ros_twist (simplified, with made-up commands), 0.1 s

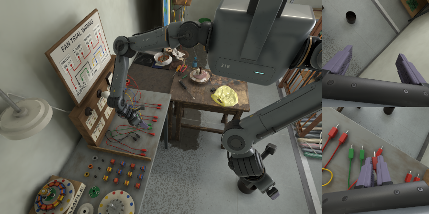R 218 -446 86, -21 50 -84, 65 71 26, 12. L 457 153 387, -22 48 -85, 67 71 22, 94. Camera 771 -65 1040, -59 -28 -76, -39 92 -4

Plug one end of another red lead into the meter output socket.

right_twist: {linear: {x: -0.059, y: -0.091, z: 0.079}, angular: {x: -0.18, y: -0.54, z: 1.18}}
right_gripper: {position: 0.000}
left_twist: {linear: {x: 0.000, y: 0.000, z: 0.000}, angular: {x: 0.00, y: 0.00, z: 0.00}}
left_gripper: {position: 0.094}
